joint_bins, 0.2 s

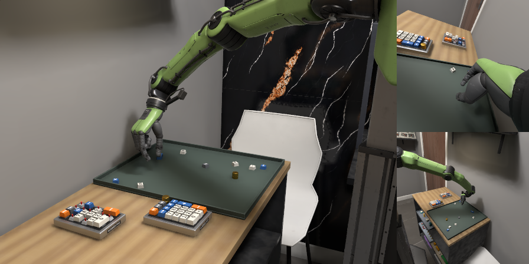R joints -58 68 37 57 83, 75 -677 69, -5 20 -98, 98 -18 -8, 12, tips 15 28 125, 16 65 126, 6 43 74, -10 41 66. Torso joints 768. Base. Camera 886 102 500, -76 -57 -31, -60 80 1

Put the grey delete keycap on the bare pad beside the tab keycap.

126 115 114 154 117 31 128 128 128 128 128 128 128 128 128 128 128 128 128 128 128 128
